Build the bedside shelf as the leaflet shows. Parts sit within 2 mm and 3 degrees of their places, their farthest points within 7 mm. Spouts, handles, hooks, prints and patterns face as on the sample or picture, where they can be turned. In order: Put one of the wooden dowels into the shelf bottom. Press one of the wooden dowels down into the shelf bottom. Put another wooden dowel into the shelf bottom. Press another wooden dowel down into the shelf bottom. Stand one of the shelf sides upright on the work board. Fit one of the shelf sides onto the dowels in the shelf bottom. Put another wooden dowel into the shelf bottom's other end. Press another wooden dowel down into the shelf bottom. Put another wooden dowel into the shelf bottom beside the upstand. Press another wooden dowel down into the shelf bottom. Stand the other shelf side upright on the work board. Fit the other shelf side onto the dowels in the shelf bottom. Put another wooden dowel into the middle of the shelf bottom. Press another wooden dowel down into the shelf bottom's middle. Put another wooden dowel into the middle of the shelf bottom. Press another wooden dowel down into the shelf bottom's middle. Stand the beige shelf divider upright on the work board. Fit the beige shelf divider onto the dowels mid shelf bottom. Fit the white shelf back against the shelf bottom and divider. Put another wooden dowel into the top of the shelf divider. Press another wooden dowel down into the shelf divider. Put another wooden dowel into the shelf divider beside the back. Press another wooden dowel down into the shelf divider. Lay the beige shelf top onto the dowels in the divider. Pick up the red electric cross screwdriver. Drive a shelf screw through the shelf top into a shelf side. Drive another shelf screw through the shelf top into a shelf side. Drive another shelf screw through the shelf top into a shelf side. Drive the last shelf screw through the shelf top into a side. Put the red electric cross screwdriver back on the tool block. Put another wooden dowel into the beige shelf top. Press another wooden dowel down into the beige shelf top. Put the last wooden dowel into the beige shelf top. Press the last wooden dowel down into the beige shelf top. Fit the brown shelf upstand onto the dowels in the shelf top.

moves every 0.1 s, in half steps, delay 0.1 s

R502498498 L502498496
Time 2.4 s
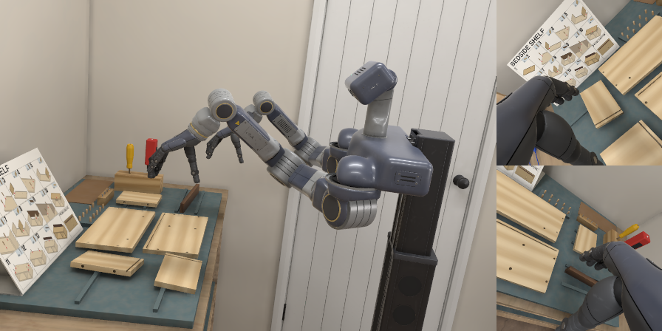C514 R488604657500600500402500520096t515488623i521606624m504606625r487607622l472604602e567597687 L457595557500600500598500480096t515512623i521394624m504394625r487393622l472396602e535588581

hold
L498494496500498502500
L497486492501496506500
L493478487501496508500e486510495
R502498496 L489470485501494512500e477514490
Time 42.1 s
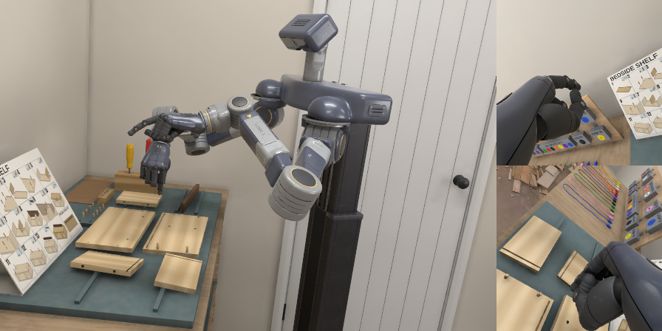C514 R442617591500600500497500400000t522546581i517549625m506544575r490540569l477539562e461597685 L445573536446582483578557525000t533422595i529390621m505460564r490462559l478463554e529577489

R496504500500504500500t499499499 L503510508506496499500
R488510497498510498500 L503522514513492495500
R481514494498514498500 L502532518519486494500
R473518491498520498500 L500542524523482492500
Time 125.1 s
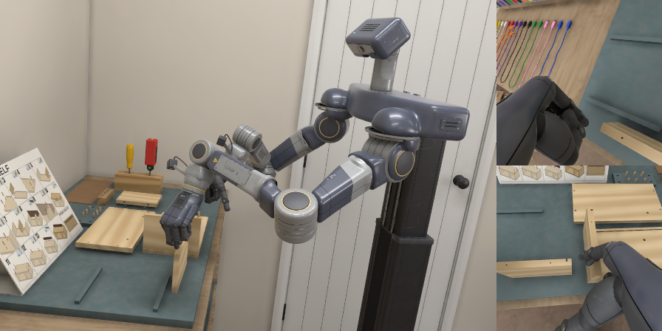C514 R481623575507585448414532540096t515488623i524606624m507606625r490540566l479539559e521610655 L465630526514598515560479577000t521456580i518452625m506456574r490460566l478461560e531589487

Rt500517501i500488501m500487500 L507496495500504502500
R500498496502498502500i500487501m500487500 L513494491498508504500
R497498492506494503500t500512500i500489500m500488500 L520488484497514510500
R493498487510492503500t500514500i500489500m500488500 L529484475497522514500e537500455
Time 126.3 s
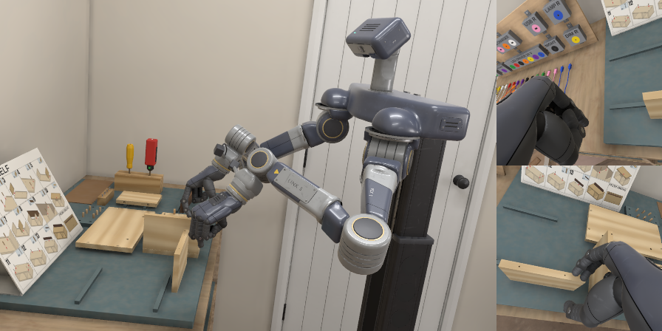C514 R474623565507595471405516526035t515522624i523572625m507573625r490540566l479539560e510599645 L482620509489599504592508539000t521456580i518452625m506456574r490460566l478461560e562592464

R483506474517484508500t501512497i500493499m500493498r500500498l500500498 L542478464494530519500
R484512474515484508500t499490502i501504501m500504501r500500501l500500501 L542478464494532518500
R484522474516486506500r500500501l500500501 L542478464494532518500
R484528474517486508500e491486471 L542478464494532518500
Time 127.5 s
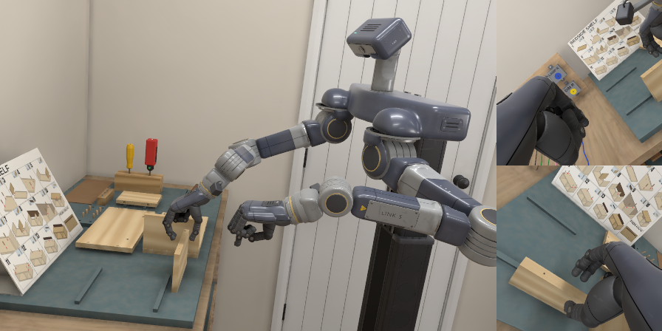C514 R465635552500600500400500503035t515521624i524572625m506572625r490540566l479539560e505592630 L502609489459591509589542482000t521456580i518452625m506456574r490460566l478461560e621582463

L504498504
hold
hold
hold
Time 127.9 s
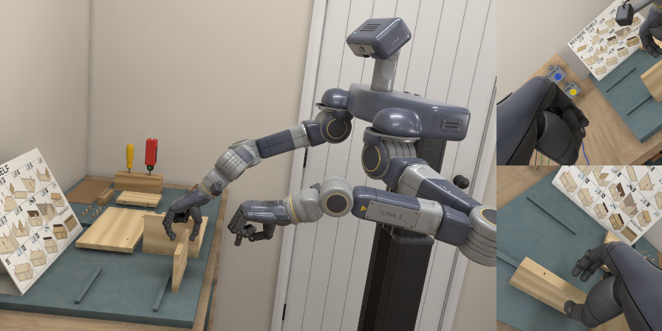C514 R466635552500600500400500504035t515521624i524572625m506572625r490540566l479539560e505592630 L502608489459591509589542482000t521456580i518452625m506456574r490460566l478461560e622582463

R502498502
L502498504
hold
L502498504
R502498504
Rt500501500
R502504502t500505500i500496500m500496500
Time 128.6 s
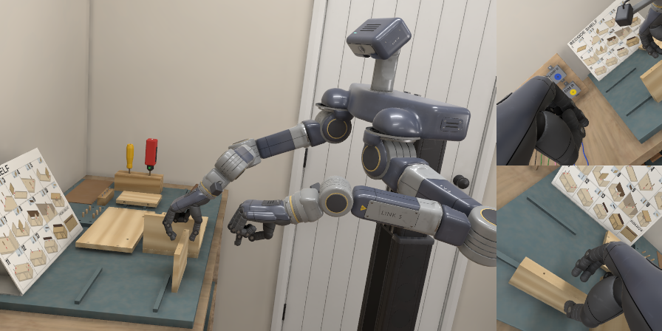C514 R465635553500600500400500504035t515521624i524572625m506572625r490540566l479539560e505592630 L502608490459591509589542482000t521456580i518452625m506456574r490460566l478461560e622582463

R502510502
R504520502t500504500i500495500m500496500
R504530502502500502500t500504500i500495500m500496500
R502530500i500495500m500496500
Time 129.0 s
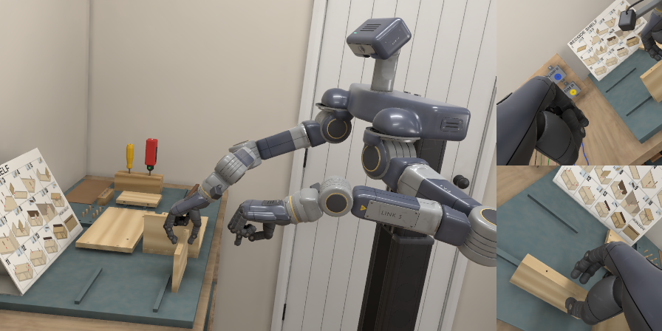C514 R466639553500600500400500504026t515526624i524567625m506568625r490540566l479539560e505594630 L502608490459591509589542482000t521456580i518452625m506456574r490460566l478461560e622582463

R502522500t500503500i500495500m500496500
R502512502t500504500i500495500m500496500
Ri500495500m500496500
Rt500504500i500495500m500496500
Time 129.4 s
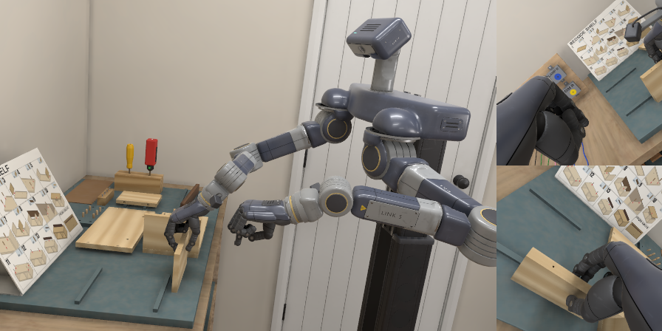C514 R466643552500600501400500503017t515530624i524561625m506563625r490540566l479539560e507596629 L502608490459591509589542482000t521456580i518452625m506456574r490460566l478461560e622582463

Rt500504500i500495500m500496500
Rt500499500i499500500m500496500
Rm500496500
Rt500503499i499497499m501500500
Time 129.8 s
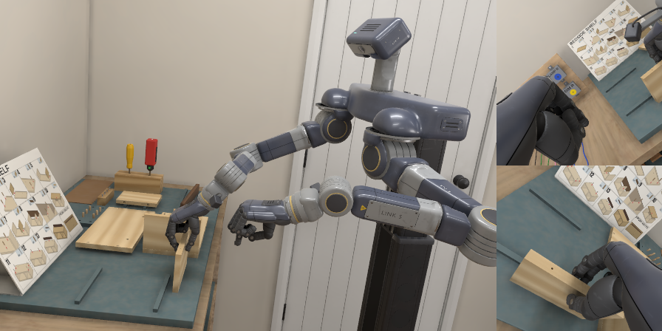C514 R466643552500600501400500504013t515530625i524559626m506559625r490540566l479539560e507596629 L502608490459591509589542482000t521456580i518452625m506456574r490460566l478461560e622582463

Rt501511497i499493498m500498498r500500499l500500499
Rt502518495i499491497m500496497r500500497l501500497
R502494502t502519494i499490497m499493497
R502484502r500500497e494488501
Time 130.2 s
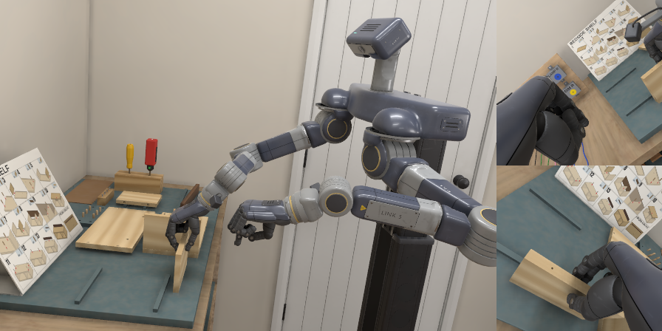C514 R466643552500600501400500504010t515533624i524558626m506559625r490540564l479539558e507596629 L502608490459591509589542482000t521456580i518452625m506456574r490460566l478461560e621582463

R502472502r500500497l501500497e492482501
R502456502e490478497
R502436502i497490496r500500497
R502418502r500500497l500500498
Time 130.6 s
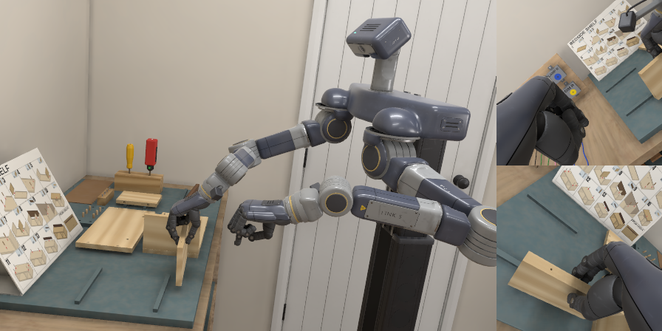C514 R466636552500600500400500504010t515533624i525557626m506559625r490540561l479539555e505593630 L502608490459591509589542482000t521456580i518452625m506456574r490460566l478461560e622582463

R502404502
R504396504500498500500e482450494
R503396508r500501498l500501498e484448500
R500412522500492500500e488458515
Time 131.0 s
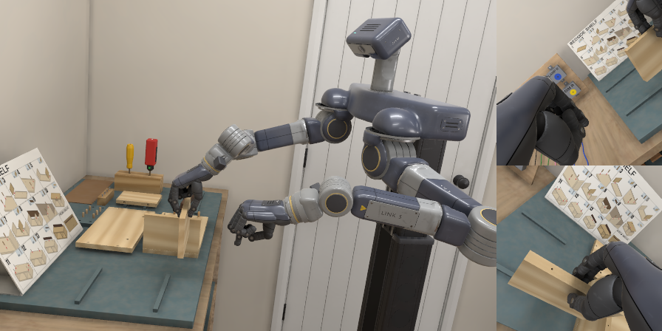C514 R466615553499600500400499503010t514533624i523557626m506559625r490540558l479539553e502584628 L502609490459591509589542482000t521456580i518452625m506456574r490460566l478461560e622582463

R498434540500484500500e494474540
R498460562500476498500r499501499l500501499e501492568
R496480580500468498500e511508592
R495492590500464500500e523522607
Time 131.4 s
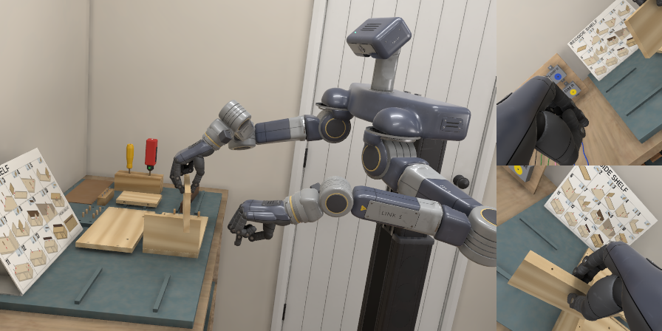C514 R465603562500600501401500489010t514533624i523557626m506559625r490541557l478541551e500578637 L502609490459591509589542482000t521456580i518452625m506456574r490460566l478461560e622582463

R495498594498462500500r500502499l500501500e534524606
R497498592498462500500e542524599
R497498592500462500500e547522589
R495498592500462500500e550522579
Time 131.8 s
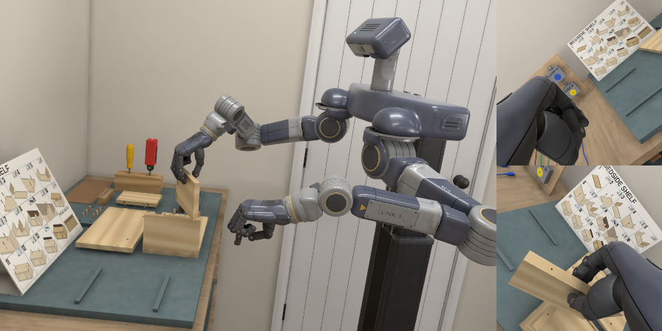C514 R463603582500600500408500461010t514533624i523557626m506559625r490543556l478542551e507583660 L502608490459591509589542482000t521456580i518452625m506456574r490460566l478461560e622582463

R495498592500462500500e551520569
R495498592500462500500e550516559
R495498592500462500500e547512551
R495498592500462500500
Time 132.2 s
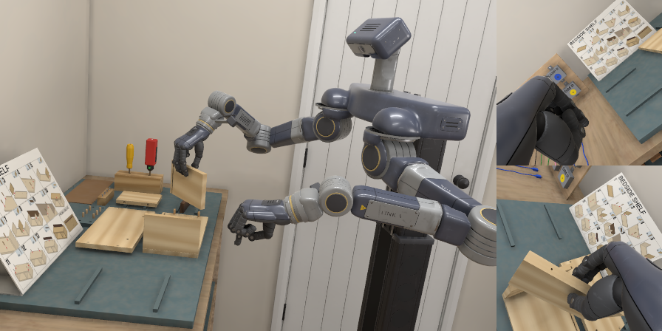C514 R462603602500600500423500437010t514533624i523557626m506559625r490543556l478542551e519588676 L502608490459591509589542482000t521456580i518452625m506456574r490460566l478461560e622582463

R495498592500462500500t504517495
R497498592502462500500
R497500592502462500500
R495498592500460500500
